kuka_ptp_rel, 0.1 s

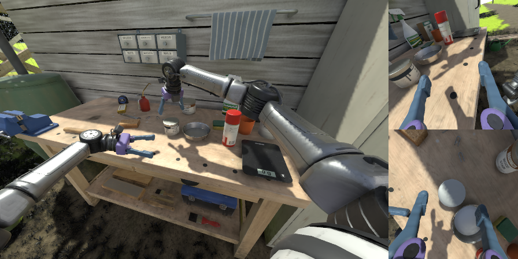R joints 95 29 -81 64 -104 84 -146, 695 -237 151, 38 0 -92, 0 -100 0, 100. L joints 70 4 -69 42 139 -73 92, 574 -92 65, -30 -92 -25, -95 31 0, 100. Torso joints 186. Camera 118 -43 416, 73 -41 -54, -49 -87 0

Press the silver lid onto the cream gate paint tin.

R: PTP_REL {A1 0.55, A2 0.82, A3 0.27, A4 1.68, A5 0.32, A6 0.95, A7 0.77}
L: PTP_REL {A1 0.01, A2 -0.08, A3 0.00, A4 -0.16, A5 0.00, A6 -0.05, A7 -0.04}
